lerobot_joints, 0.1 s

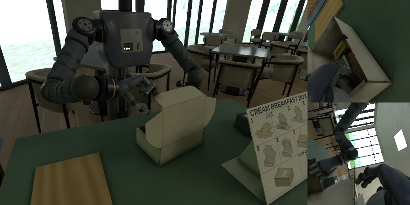R joints 40 36 -21 84 117 -83 -106, 551 -147 1033, 38 68 -62, -54 71 45, 65, tips 15 6 124, 24 86 125, 6 87 125, -10 40 66, -21 39 59. L joints 30 30 -44 106 49 -76 -42, 484 94 827, 24 19 -95, -10 98 17, 33, tips 15 -22 124, 24 -71 125, 6 -70 125, -10 -41 63, -21 -39 59. Torso joints 709. Base. Camera 1042 -453 1311, -75 49 -44, 53 85 3
{"right_j1.pos": 40.1, "right_j2.pos": 35.6, "right_j3.pos": -21.1, "right_j4.pos": 84.3, "right_j5.pos": 117.0, "right_j6.pos": -83.1, "right_j7.pos": -106.1, "right_grip.pos": 68, "right_thumb_x.pos": 15.2, "right_thumb_y.pos": 6.4, "right_thumb_z.pos": 124.4, "right_index_x.pos": 24.0, "right_index_y.pos": 85.8, "right_index_z.pos": 125.1, "right_middle_x.pos": 6.2, "right_middle_y.pos": 87.1, "right_middle_z.pos": 125.3, "right_ring_x.pos": -9.6, "right_ring_y.pos": 39.9, "right_ring_z.pos": 65.7, "right_little_x.pos": -21.3, "right_little_y.pos": 38.9, "right_little_z.pos": 59.2, "left_j1.pos": 30.2, "left_j2.pos": 29.7, "left_j3.pos": -43.8, "left_j4.pos": 106.1, "left_j5.pos": 49.4, "left_j6.pos": -76.2, "left_j7.pos": -41.9, "left_grip.pos": 35, "left_thumb_x.pos": 15.0, "left_thumb_y.pos": -22.3, "left_thumb_z.pos": 124.0, "left_index_x.pos": 23.8, "left_index_y.pos": -70.8, "left_index_z.pos": 125.2, "left_middle_x.pos": 5.8, "left_middle_y.pos": -70.2, "left_middle_z.pos": 125.0, "left_ring_x.pos": -9.8, "left_ring_y.pos": -40.8, "left_ring_z.pos": 62.8, "left_little_x.pos": -21.1, "left_little_y.pos": -39.4, "left_little_z.pos": 59.3, "t1.pos": 709.0, "forward.pos": 0.0, "left.pos": 0.0, "turn_left.pos": 0.0}

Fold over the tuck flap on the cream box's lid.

{"right_j1.pos": 46.1, "right_j2.pos": 36.5, "right_j3.pos": -23.7, "right_j4.pos": 77.4, "right_j5.pos": 118.4, "right_j6.pos": -90.4, "right_j7.pos": -100.6, "right_grip.pos": 67, "right_thumb_x.pos": 15.3, "right_thumb_y.pos": 6.4, "right_thumb_z.pos": 124.5, "right_index_x.pos": 24.9, "right_index_y.pos": 85.4, "right_index_z.pos": 125.3, "right_middle_x.pos": 6.2, "right_middle_y.pos": 87.3, "right_middle_z.pos": 125.3, "right_ring_x.pos": -9.6, "right_ring_y.pos": 40.0, "right_ring_z.pos": 65.8, "right_little_x.pos": -21.0, "right_little_y.pos": 38.9, "right_little_z.pos": 59.4, "left_j1.pos": 30.0, "left_j2.pos": 29.8, "left_j3.pos": -43.9, "left_j4.pos": 105.4, "left_j5.pos": 49.5, "left_j6.pos": -76.0, "left_j7.pos": -42.2, "left_grip.pos": 35, "left_thumb_x.pos": 14.8, "left_thumb_y.pos": -22.0, "left_thumb_z.pos": 123.9, "left_index_x.pos": 23.8, "left_index_y.pos": -70.9, "left_index_z.pos": 125.1, "left_middle_x.pos": 6.8, "left_middle_y.pos": -71.5, "left_middle_z.pos": 125.1, "left_ring_x.pos": -9.9, "left_ring_y.pos": -40.7, "left_ring_z.pos": 66.4, "left_little_x.pos": -21.4, "left_little_y.pos": -39.5, "left_little_z.pos": 59.1, "t1.pos": 708.4, "forward.pos": 0.0, "left.pos": 0.0, "turn_left.pos": 0.0}
